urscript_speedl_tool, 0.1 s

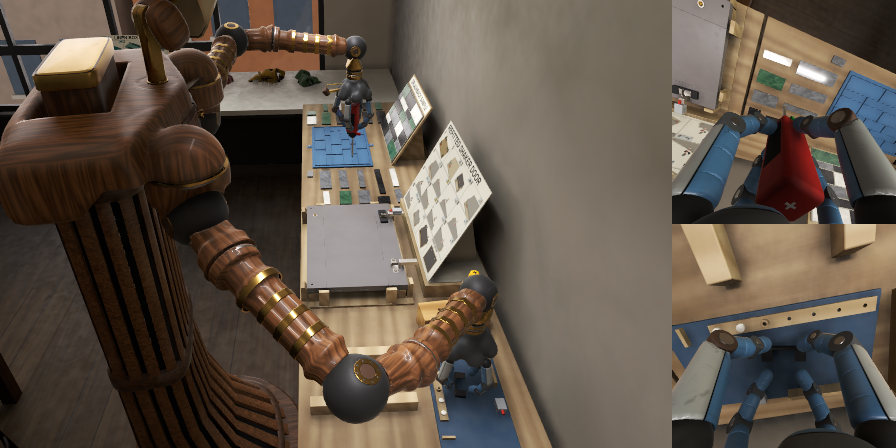R 305 1056 849, 0 100 0, 82 0 58, 57, tips 0 -38 179, 38 0 179, 0 38 179, -38 0 179. L 59 806 1815, -1 100 1, -93 -1 38, 35, tips 0 30 176, 26 -1 176, -2 -24 176, -29 1 176. Base. Camera 1097, 0 57 82, 100 1 0

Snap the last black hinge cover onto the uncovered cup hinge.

speedl(in_tool([0.002, 0.000, 0.050, 0.00, 0.00, 0.00]), a=5) # right
rq_move(181) # right
set_thumb([0.000, 0.000, 0.000]) # right
set_index([0.000, 0.000, 0.000]) # right
set_middle([0.000, 0.000, 0.000]) # right
set_ring([0.000, 0.000, 0.000]) # right
speedl(in_tool([0.000, 0.000, 0.000, 0.00, 0.00, 0.00]), a=5) # left
rq_move(228) # left
set_thumb([0.000, 0.000, 0.000]) # left
set_index([0.000, 0.000, 0.000]) # left
set_middle([0.000, 0.000, 0.000]) # left
set_ring([0.000, 0.000, 0.000]) # left
set_base([0.000, 0.000, 0.00])
